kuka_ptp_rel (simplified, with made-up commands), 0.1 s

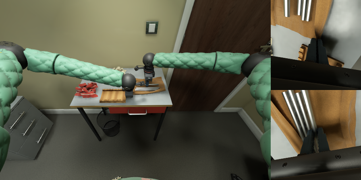R joints 84 35 -99 101 82 -78 -24, 764 -89 834, 0 0 -100, 100 3 0, 11. L joints 89 33 -112 120 51 -73 8, 683 38 825, 43 0 -90, -90 0 -43, 2. Torso joints 658. Base. Head 0 46. Camera 146 0 1418, 69 0 -73, 0 -100 0

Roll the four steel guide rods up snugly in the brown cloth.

R: PTP_REL {A1 0.16, A2 0.27, A3 -0.41, A4 0.90, A5 -0.12, A6 0.23, A7 0.67}
R: GRIP(0.0)
L: GRIP(0.0)
